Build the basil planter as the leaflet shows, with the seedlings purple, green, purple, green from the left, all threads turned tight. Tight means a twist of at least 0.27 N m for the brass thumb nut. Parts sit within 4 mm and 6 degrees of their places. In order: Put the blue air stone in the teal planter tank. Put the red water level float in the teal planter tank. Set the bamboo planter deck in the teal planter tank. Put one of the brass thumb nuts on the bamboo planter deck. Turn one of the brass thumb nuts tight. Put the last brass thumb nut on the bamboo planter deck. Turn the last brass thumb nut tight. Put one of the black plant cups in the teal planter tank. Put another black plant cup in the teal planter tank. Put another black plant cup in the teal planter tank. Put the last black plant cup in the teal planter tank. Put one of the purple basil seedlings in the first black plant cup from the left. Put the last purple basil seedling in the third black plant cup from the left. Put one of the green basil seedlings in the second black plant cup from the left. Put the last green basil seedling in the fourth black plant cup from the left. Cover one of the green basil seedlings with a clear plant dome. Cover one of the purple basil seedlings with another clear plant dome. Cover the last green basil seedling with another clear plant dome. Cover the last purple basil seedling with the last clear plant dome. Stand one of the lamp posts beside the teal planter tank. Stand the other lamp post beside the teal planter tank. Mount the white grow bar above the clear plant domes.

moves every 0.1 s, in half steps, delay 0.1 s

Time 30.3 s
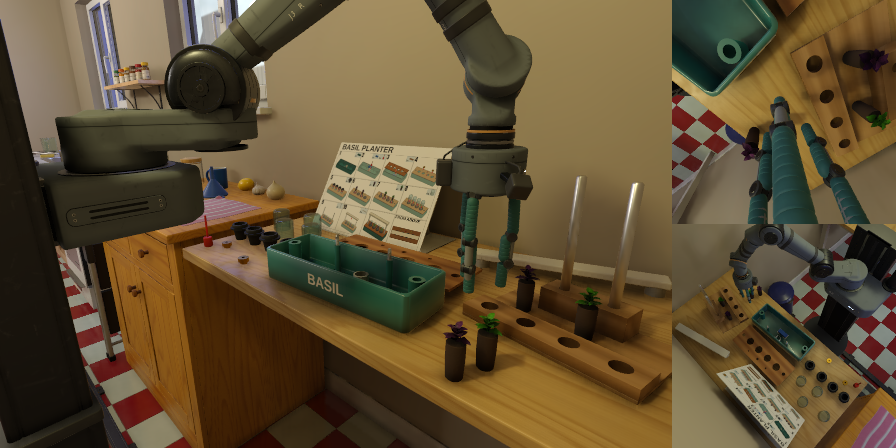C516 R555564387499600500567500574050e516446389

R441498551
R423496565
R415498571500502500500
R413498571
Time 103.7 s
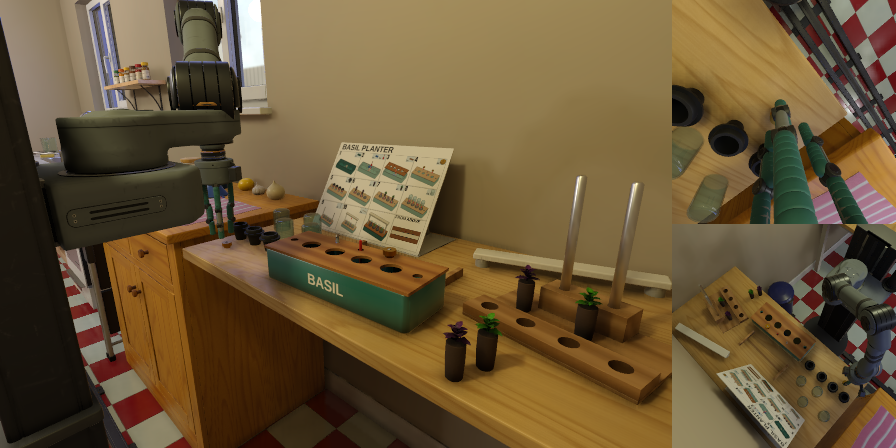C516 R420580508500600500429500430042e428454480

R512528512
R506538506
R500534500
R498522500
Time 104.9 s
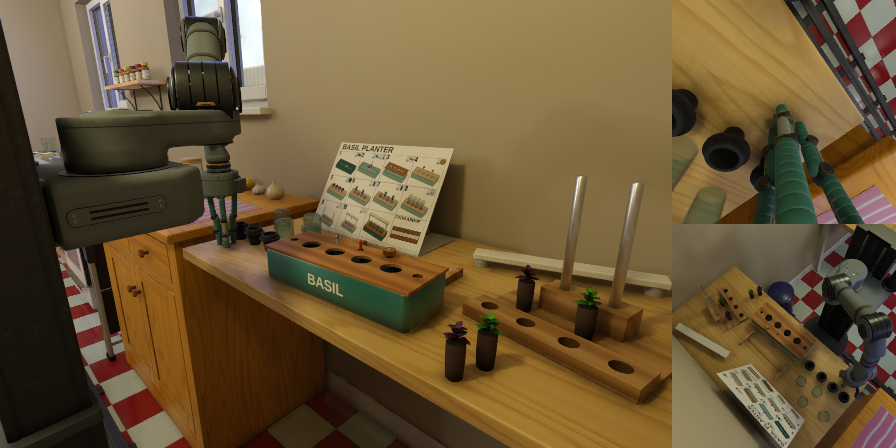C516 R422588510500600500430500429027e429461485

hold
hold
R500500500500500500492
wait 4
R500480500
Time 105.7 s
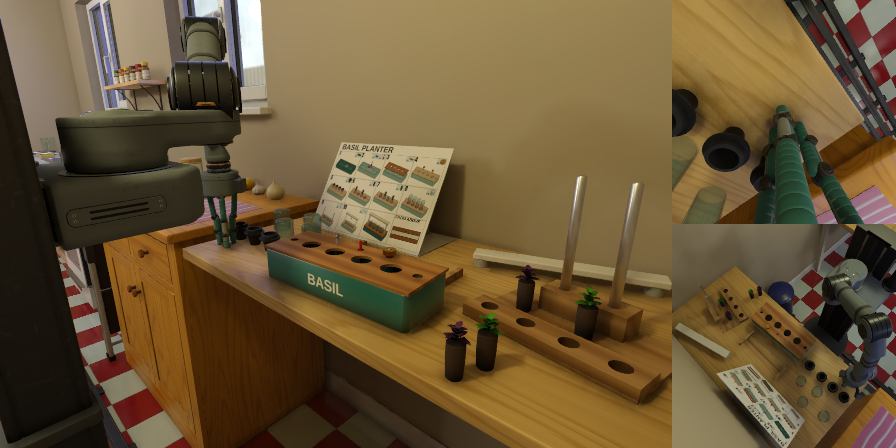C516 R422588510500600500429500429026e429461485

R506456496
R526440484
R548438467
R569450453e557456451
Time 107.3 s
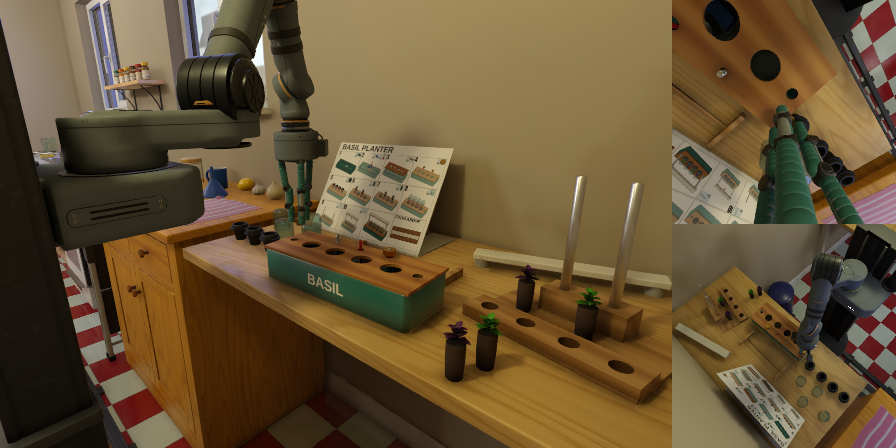C516 R484560468499600500432500426025e474434442

R583480445
R571488453
R556500465
R532514482
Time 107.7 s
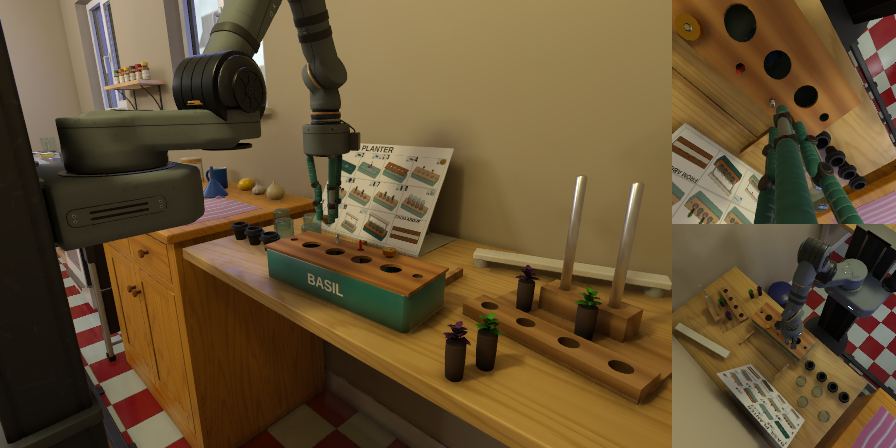C516 R498557458500600500433500426025e481433433

R512520492
R502514498500498500500
hold
R500500500500500500500
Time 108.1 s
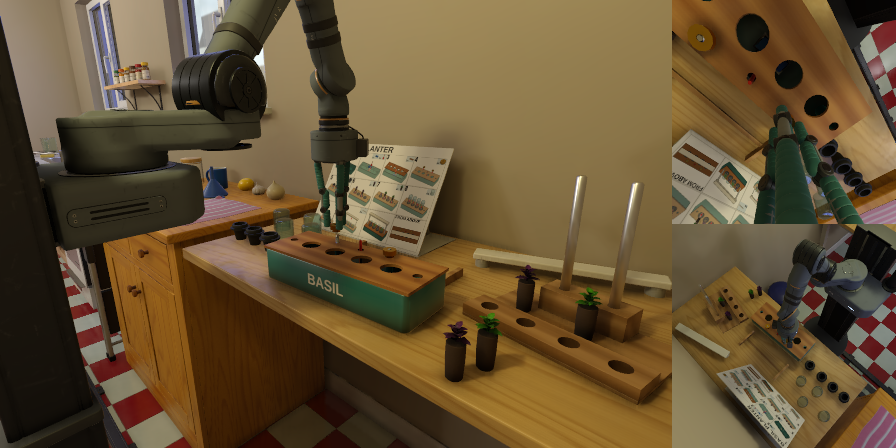C516 R501560457500600500434500425026e484435433

hold
hold
hold
R500504500
R500510500
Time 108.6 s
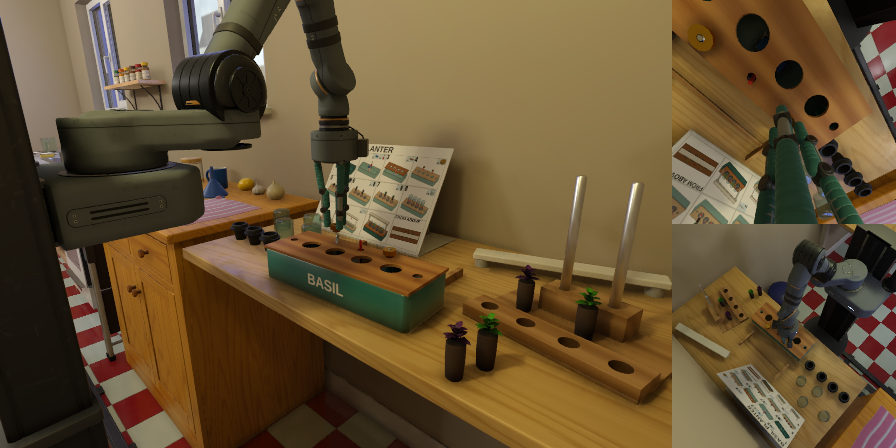C516 R501560457500600500433500425026e484435433

R502512500
R502512500
R502510500
R500510498
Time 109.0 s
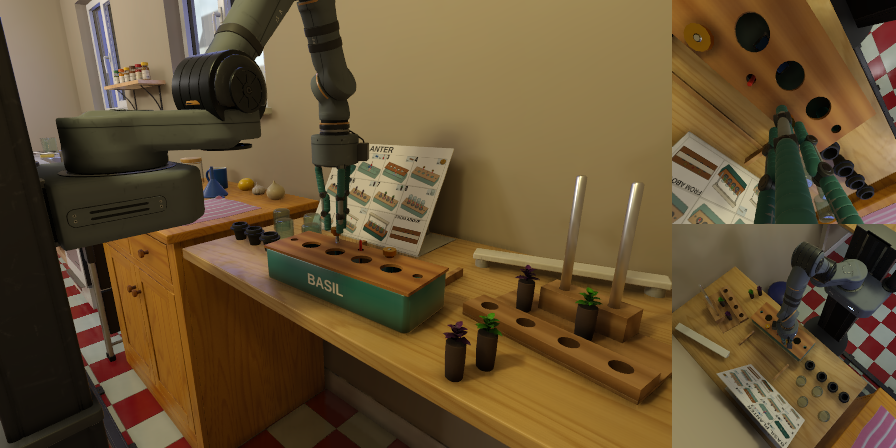C516 R501563457500600500433500425026e486436435

R500512498
R500512498
R500510498
R500510498
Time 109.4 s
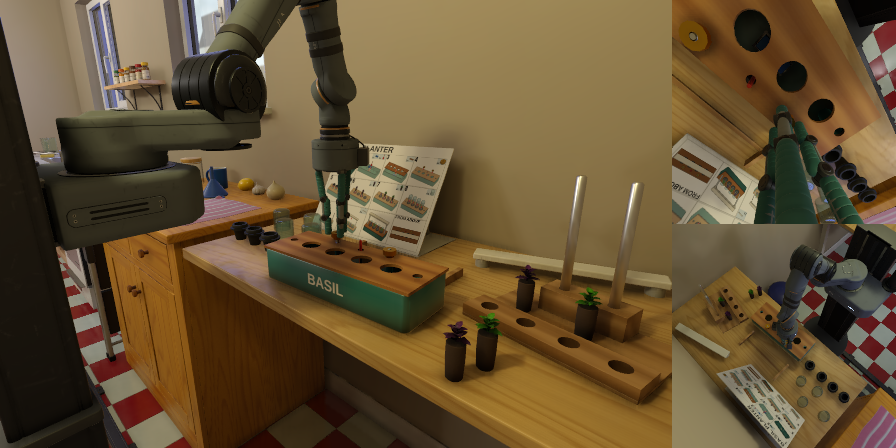C516 R501565457500600501433500425026e487438436

R500500500500500500500
R500500498
hold
hold
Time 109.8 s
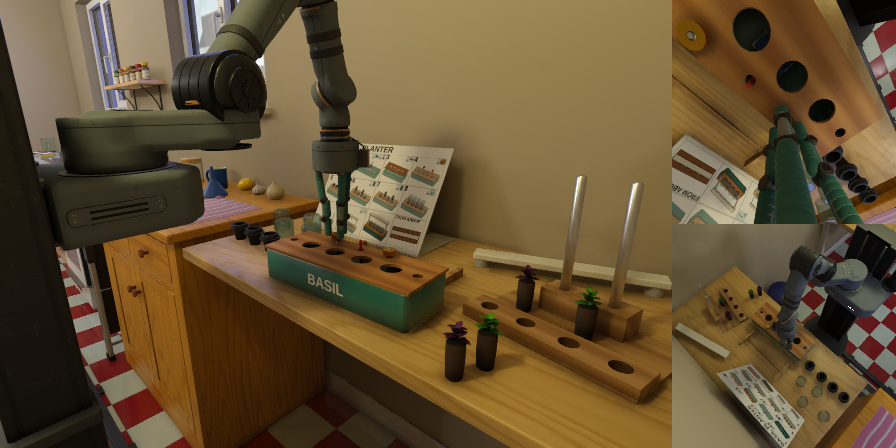C516 R501566457500600501433500425026e487438436

hold
hold
R500500498498524500500
R500500498498552500500
R500500498498580500500
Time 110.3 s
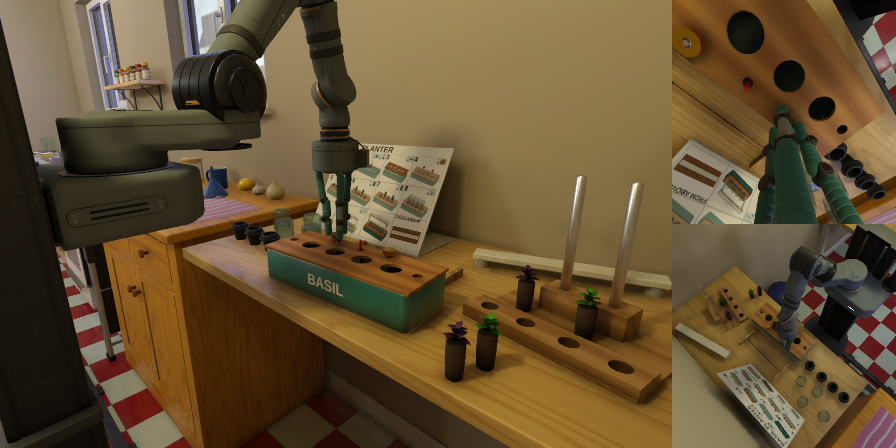C516 R501566457500600500421500439026e487438437

R500500498498600500500
R500500498500610500500
R500500498500604500510
R502500498500572502508
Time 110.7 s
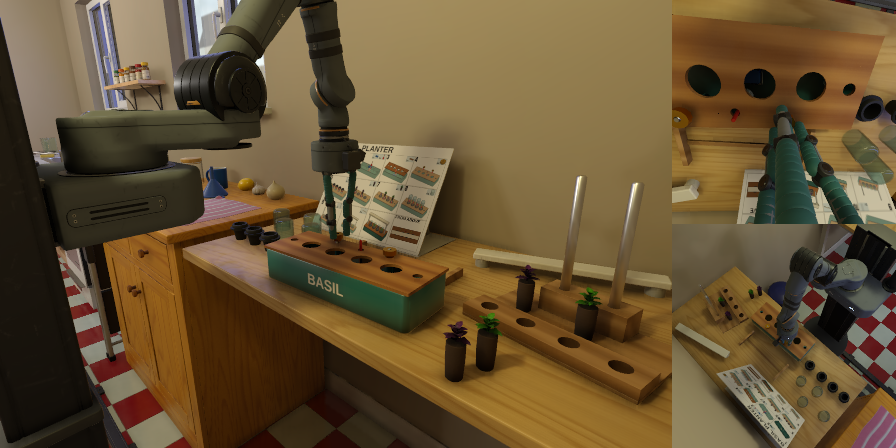C516 R501566457501600500400501501026e487437438

R502500498500540502500
R500500500500522500500
R498500502500520500500
R498500502500520500500
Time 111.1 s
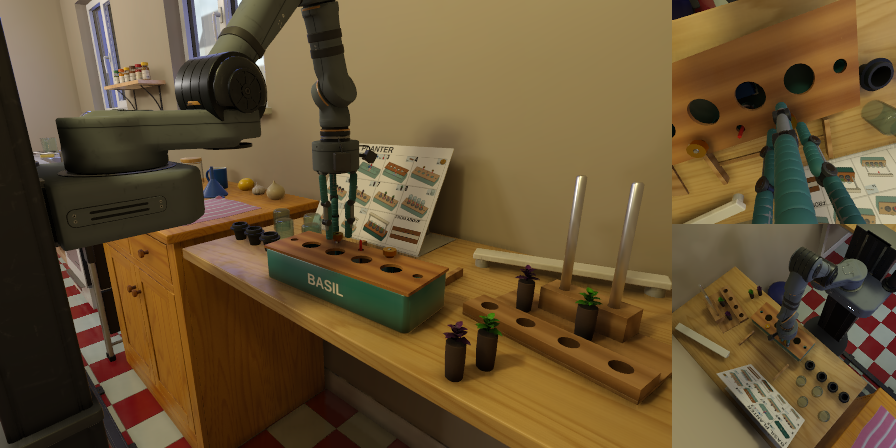C516 R501566456500600500406500534034e487437439

R500500500500514500500
R502500500500486500500
R500500500500454500500
R500500500498422500500
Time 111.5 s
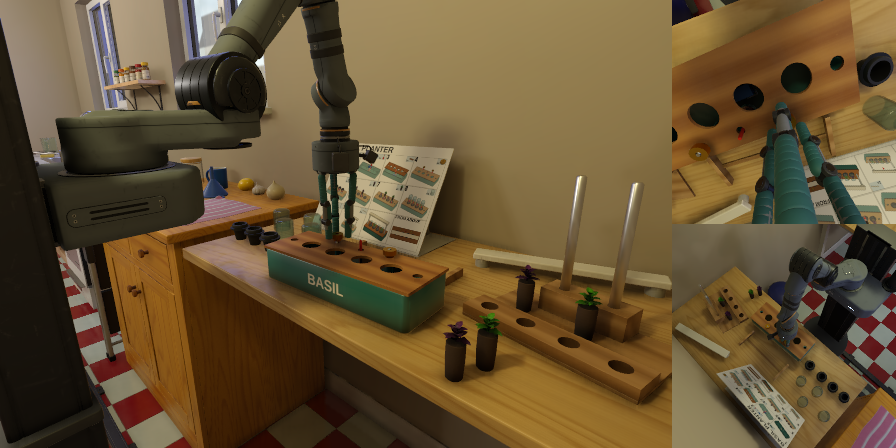C516 R501566456500600500403500524034e487437439

R500500500500402498500
R500500500500394500500
R500500500500392500500
R500500500500392500500
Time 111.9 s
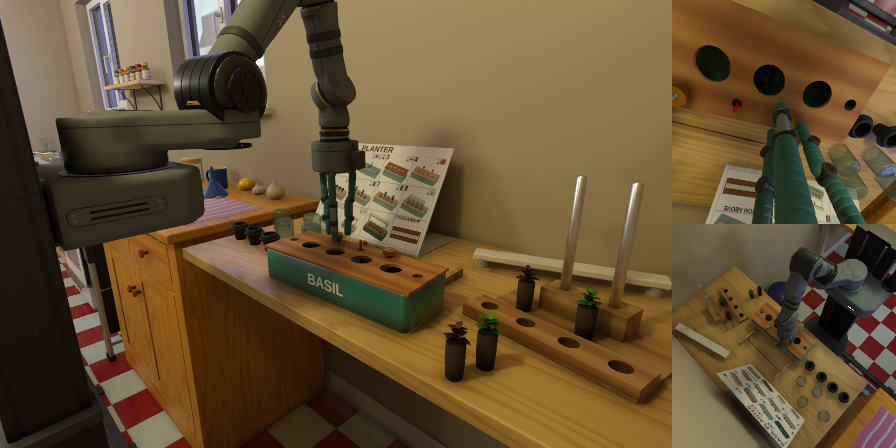C516 R501566456500600499409500459034e487437438

R500500500500392500500
R500500500500392500500
R500500500500392500500
R500500500500392500500
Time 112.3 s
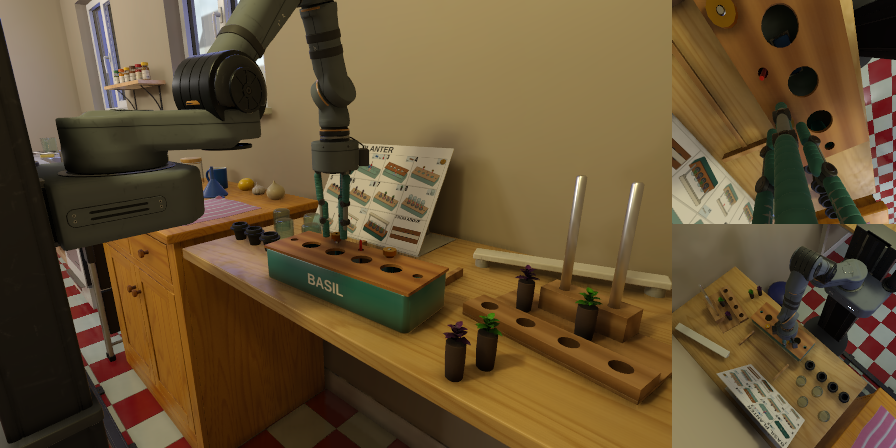C516 R501566456500600500476500403034e487438437

R500500500500394500500
R500500500500394500500
R500500500500392500500
R500500500500392500500
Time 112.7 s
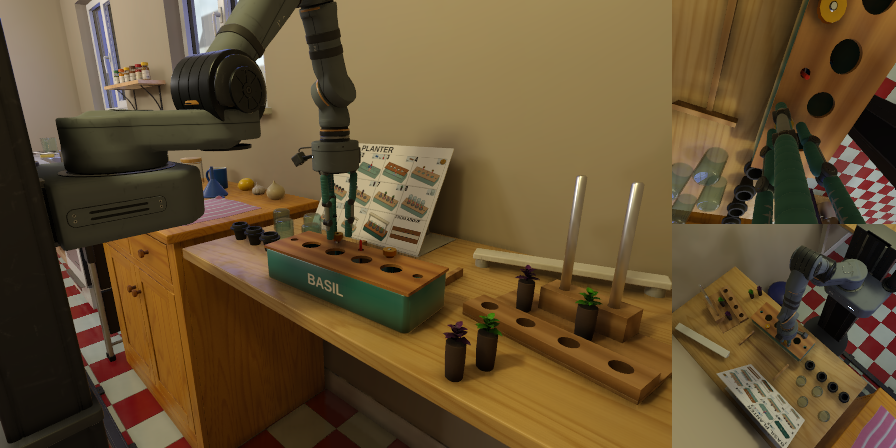C516 R501566456500600500544500410034e487438436

R500500500500392500500
R500500500500392500500
R500500500500392498500
R500500500500392498500
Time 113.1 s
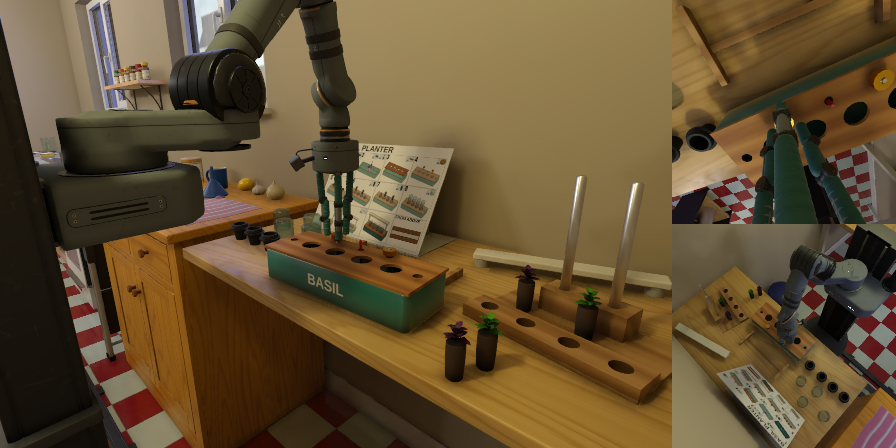C516 R501566456500600500598500480034e486439434

R500500500498392500500
R500500500498392500500
R500500500500392500500
R500500500500394500500
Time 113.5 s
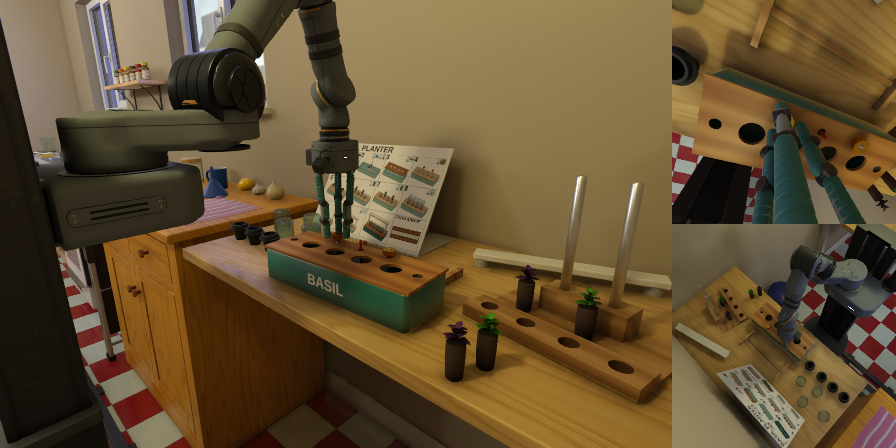C516 R501566456500600499587500549034e486439434

R500500500500394500500
R500500500500392500500
R500500500500392500500
R500500500500392498500
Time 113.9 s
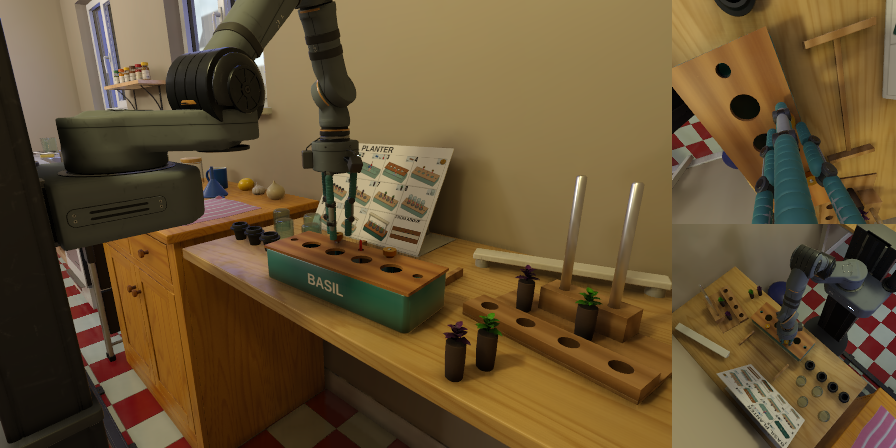C516 R501566456500600500516500599034e486439433

R500500500500394498484
R498500500498412500500
R500500500498436500500
R498500498500464500500
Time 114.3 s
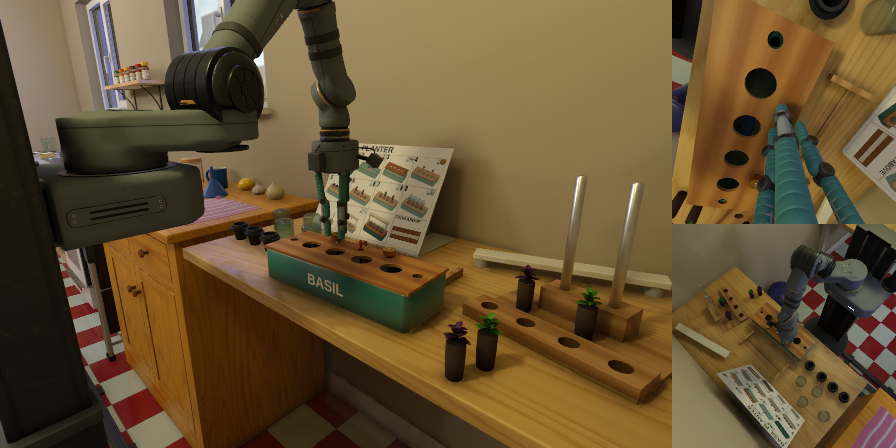C516 R501566457500600499453501588027e486440433

hold
hold
hold
R500500496498526500500
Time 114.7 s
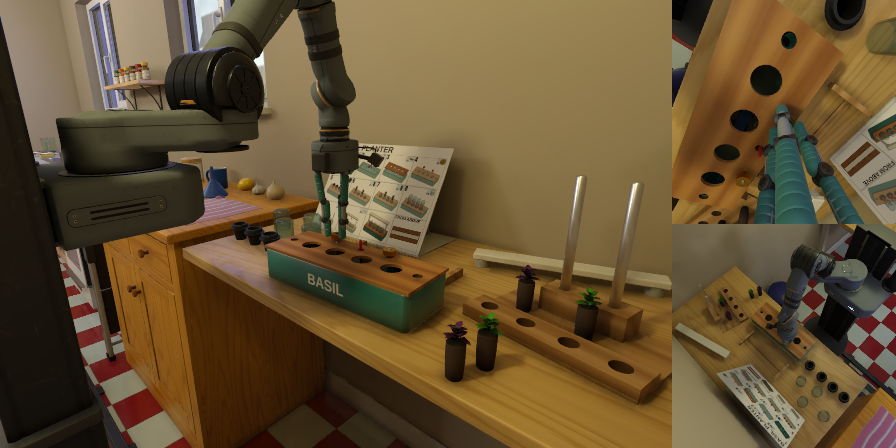C516 R501566457500600500448500585026e486440433

R500500496498554500500e498502496
R500500496500582502500
R498500496500602502500
R498500496500612500500
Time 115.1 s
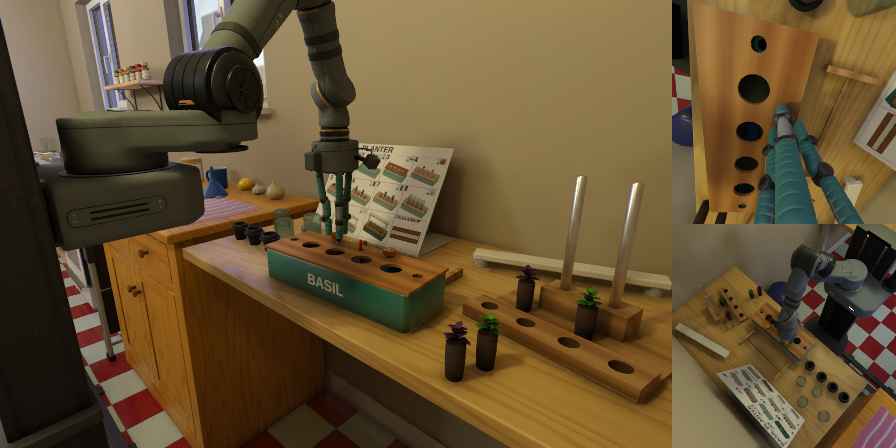C516 R501566457500600500490500599026e486440432

R498500496500612502500
R500500496500612502500
R500500498500612502500
R500500498500610502500
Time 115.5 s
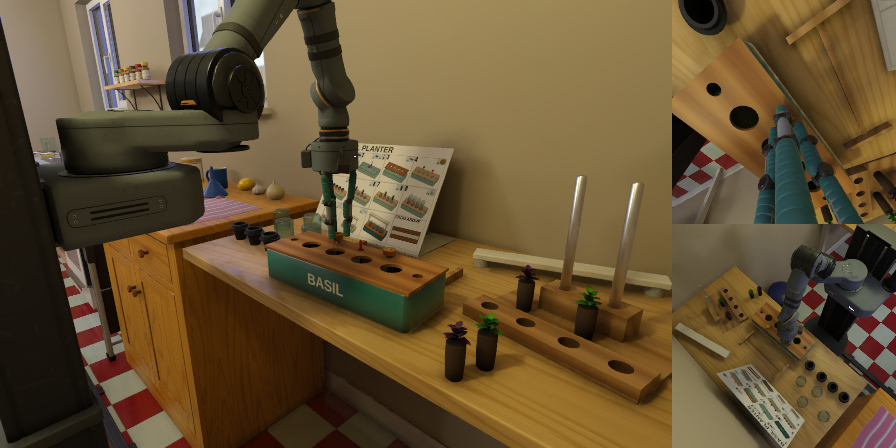C516 R501566457501600500566500575026e486439433

R500500498500612502500
R500500498500612502500
R500500498500612502500
R500500498500610500500e498500494
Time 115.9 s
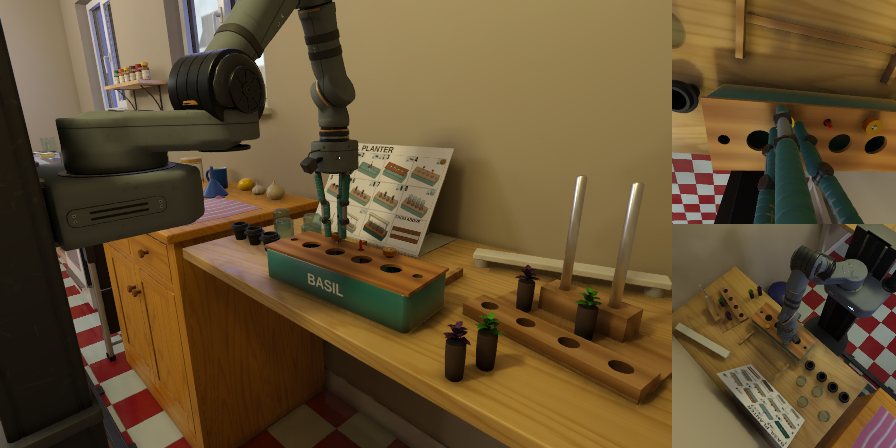C516 R501566457500600499600500491026e486439435

R500500498500610500500
R500500498502610500500
R502500498502610500500
R502500498500612500500
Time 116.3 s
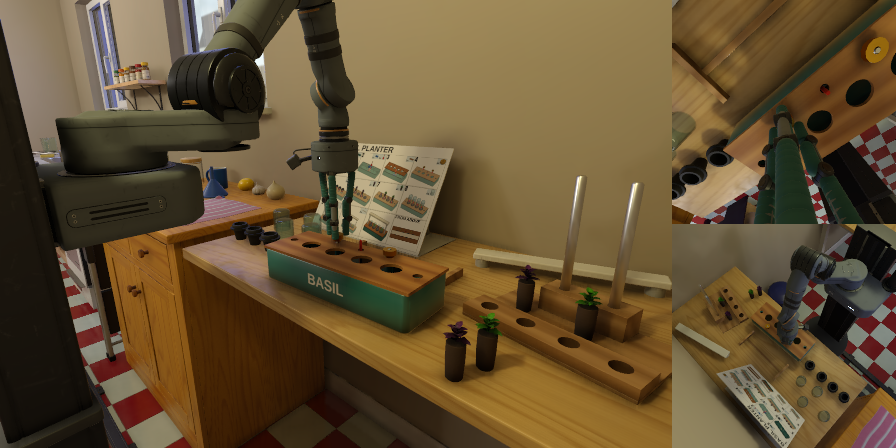C516 R501566457500600499562499421026e486439435

R502500498500612500500
R502500498502610500500
R502500498502612500500
R502500498500610500500
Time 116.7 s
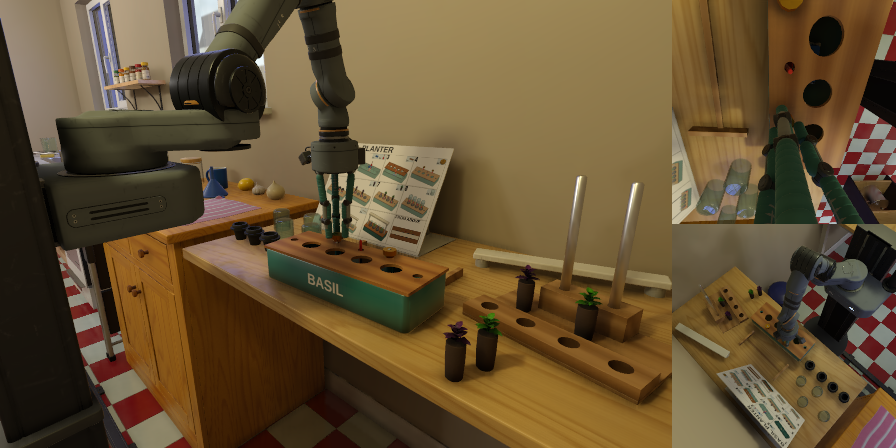C516 R501566457500600500494500400026e486439435

R502500496500610500500
R502500496500612500500
R502500496500612500500
R502500496500612500500
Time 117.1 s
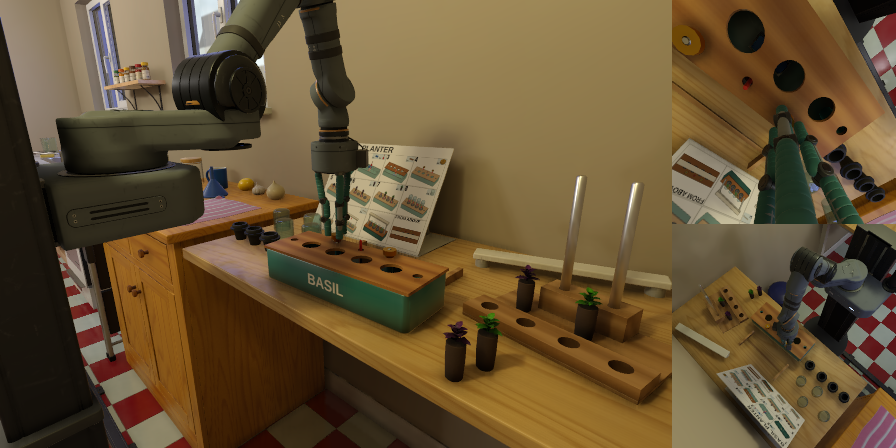C516 R501566457500600499423500437026e487438437

R502500496500606500500
R502500496500580500500
R502500496500554500500
R502500496500540500500
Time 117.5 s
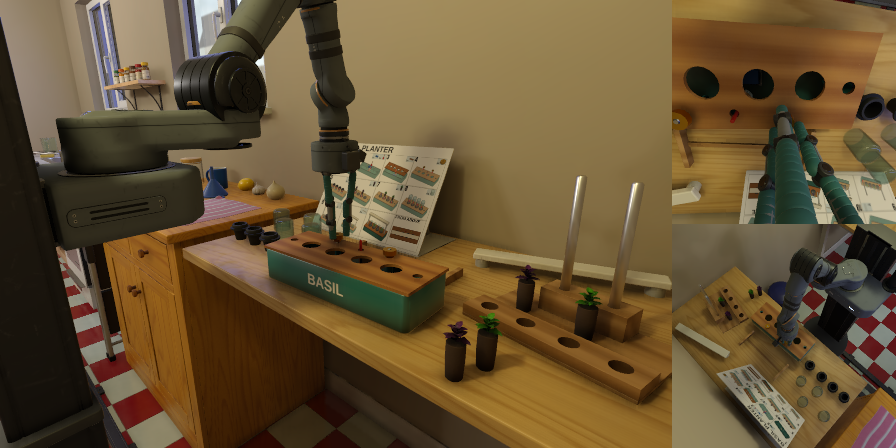C516 R501566457500600499400500503026e487437439

R502500496500536500500
R502500496500536500500
R502500496500538500510
R502500496502546500508
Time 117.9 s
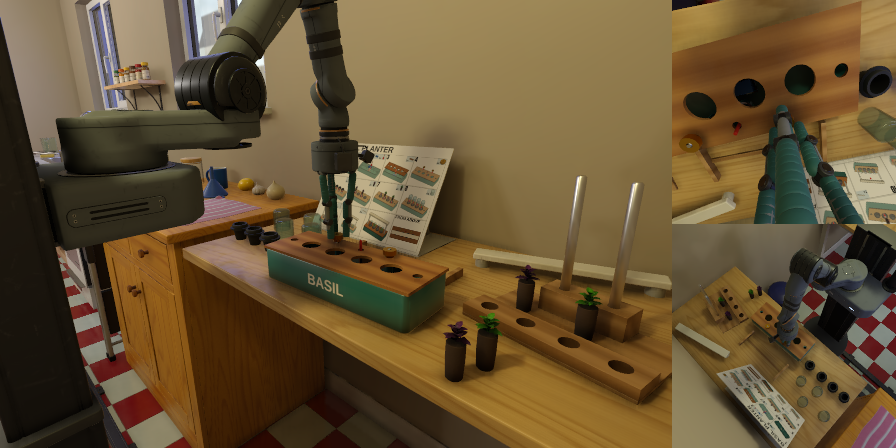C516 R501566457500600499403500526026e487437439

R502500496502548500500
R502500498500512500500
R500500502498464500500
R498500502500426500500
